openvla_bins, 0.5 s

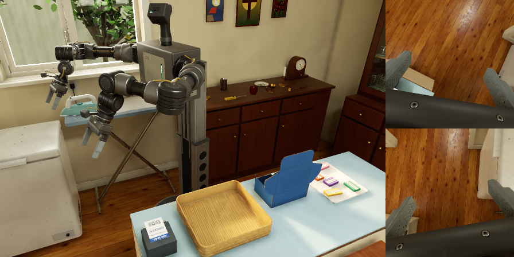R -761 -132 1483, -43 90 8, -62 -36 70, 110. L -401 78 1074, -43 90 9, -62 -36 70, 110. Base. Camera 1795, -1 -88 -47

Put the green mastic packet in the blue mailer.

128 128 128 128 128 128 255 128 128 128 128 128 128 255 8 128 128
